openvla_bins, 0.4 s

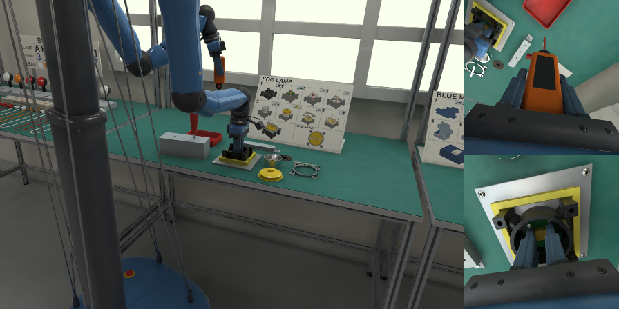R 23 -7 1366, -4 92 40, -36 36 -86, 17. L -50 -345 1440, 24 88 42, -11 -41 91, 46. Base. Camera 567, 3 -92 -40

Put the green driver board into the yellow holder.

128 128 128 128 128 128 76 128 128 128 128 128 128 99 128 128 128
